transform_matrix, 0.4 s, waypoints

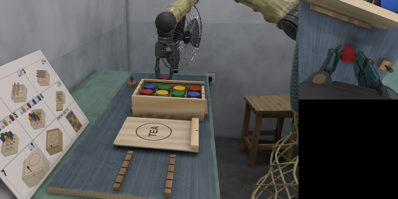R 598 -366 86, 0 0 -100, 95 -31 0, 43. Base. Camera 857 827 469, -14 -91 -38, -99 16 -1
matrix: 0.314 0.949 0.001 0.598 0.949 -0.314 -0.003 -0.366 -0.002 0.002 -1.000 0.086; gripper: 0.043
base: 0.000 0.000 0.000

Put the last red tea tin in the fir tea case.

matrix: 0.314 0.949 0.002 0.598 0.949 -0.314 -0.003 -0.352 -0.002 0.003 -1.000 0.170; gripper: 0.034
